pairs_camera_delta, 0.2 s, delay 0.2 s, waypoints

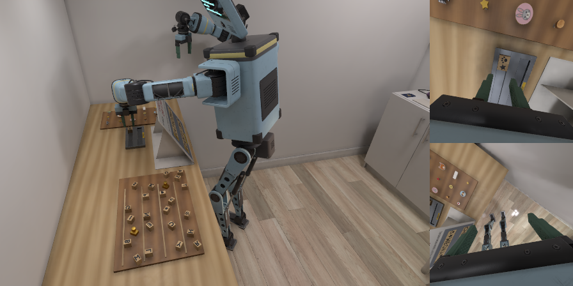R -192 -558 1709, -2 83 56, 49 -48 73, 110. L -485 -106 1541, -2 83 56, 97 -11 20, 36. Base. Camera 849, 2 -83 -56

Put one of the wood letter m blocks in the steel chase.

R: position x=+0 y=+0 z=-1 | L: position x=+35 y=+56 z=-92 rotation rx=-0.5 ry=+6.1 rz=+4.3 | base forward=+0 left=+0 turn_left=+0.0
